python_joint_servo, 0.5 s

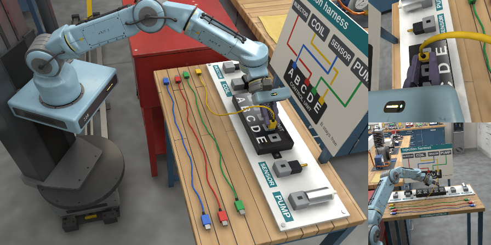R joints -18 61 -21 55 -61 59 -102, 819 -26 91, 45 -70 -55, -84 -54 -1, 19. Torso joints 429. Base. Camera 785 -687 744, -22 64 -73, 95 33 1
arm.servo_j([-0.307, 1.063, -0.361, 0.951, -1.061, 1.031, -1.780])
arm.gripper.move(0.019)
torso.move(0.429)
base.move(0.000, 0.000, 0.000)

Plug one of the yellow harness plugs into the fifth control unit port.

arm.servo_j([-0.255, 1.118, -0.333, 0.848, -1.036, 1.047, -1.849])
arm.gripper.move(0.000)
